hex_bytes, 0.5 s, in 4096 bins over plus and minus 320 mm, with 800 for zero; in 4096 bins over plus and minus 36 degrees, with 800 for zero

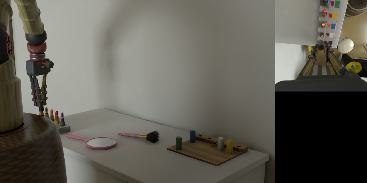R -415 377 1593, 1 100 0, -62 1 -79, 19. Base. Camera 477, 0 21 98, 100 1 0

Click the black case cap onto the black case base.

7FC80083E7F1812B92FFF800800800
